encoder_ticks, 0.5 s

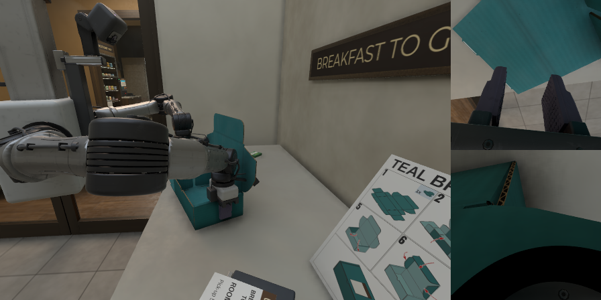R joints 107 52 -122 109 94 -70 46, 495 -291 29, 1 0 -100, 13 -99 0, 9. L joints 100 26 -100 115 96 -81 51, 430 47 92, 0 0 -100, -60 -80 0, 41. Torso joints 199. Base. Camera 322 -816 408, 31 90 -30, 94 -33 -2
3261,2644,664,3289,3113,1257,2566,9,3182,2340,911,3356,3136,1122,2628,41,199,0,0,2048

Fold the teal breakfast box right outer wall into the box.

3247,2642,659,3291,3104,1270,2559,5,3178,2440,871,3416,3105,1146,2813,41,198,0,0,2048
